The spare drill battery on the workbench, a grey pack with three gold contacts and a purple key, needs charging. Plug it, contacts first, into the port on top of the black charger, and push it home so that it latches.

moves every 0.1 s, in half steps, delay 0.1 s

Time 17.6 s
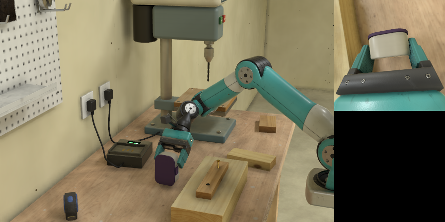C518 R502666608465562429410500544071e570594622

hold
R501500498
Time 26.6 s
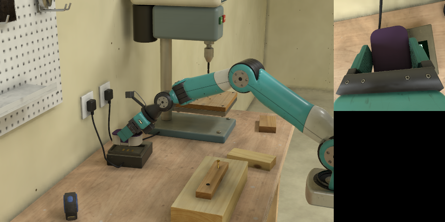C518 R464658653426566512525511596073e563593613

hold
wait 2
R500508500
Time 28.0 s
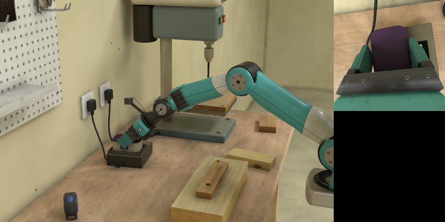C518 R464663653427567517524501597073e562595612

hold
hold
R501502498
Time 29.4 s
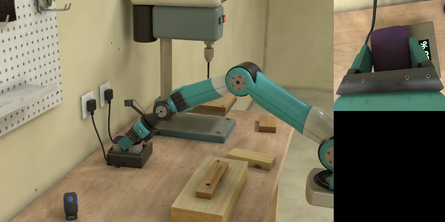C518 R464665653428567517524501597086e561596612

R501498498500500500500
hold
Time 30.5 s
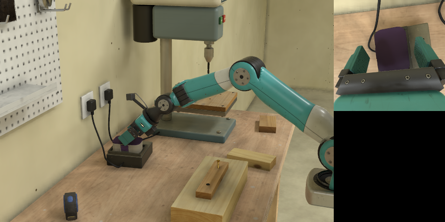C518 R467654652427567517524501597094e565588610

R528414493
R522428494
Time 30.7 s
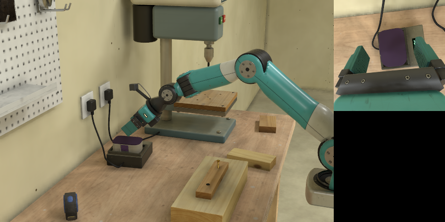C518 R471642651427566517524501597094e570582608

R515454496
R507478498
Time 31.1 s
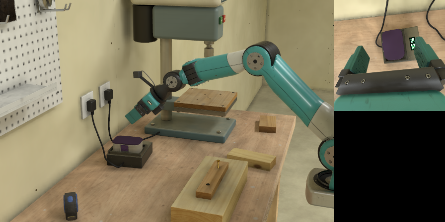C518 R472638651428567517524501597094e572579607

hold
hold
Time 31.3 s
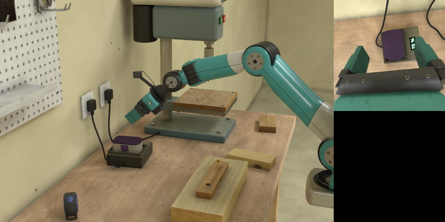C518 R472638651428567517524501597094e572579607

hold
hold
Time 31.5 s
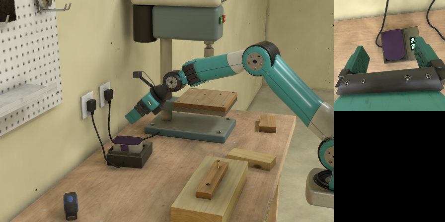C518 R472638651428567517524501597094e572579607

hold
hold
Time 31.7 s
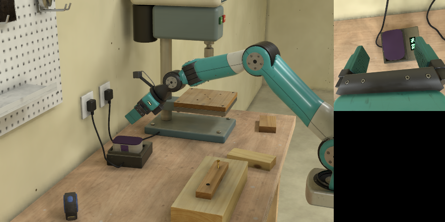C518 R472638651428567517524501597094e572579607

hold
R500498500
hold
hold
hold
R500500500
done
